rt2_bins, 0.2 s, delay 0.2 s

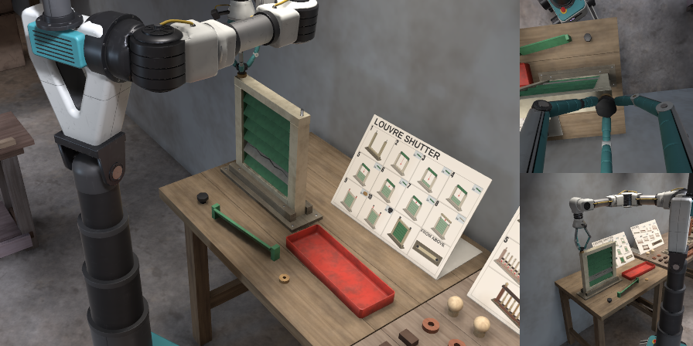R 626 -7 384, 0 0 -100, 87 50 0, 29, tips 0 -21 199, 18 10 199, -17 10 199. Base. Camera -870 -965 1206, 71 42 -56, 52 -86 0

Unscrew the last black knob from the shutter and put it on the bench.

0 128 128 128 128 128 213 235 128 127 128 129 129 128 127 128 128 128 128 128
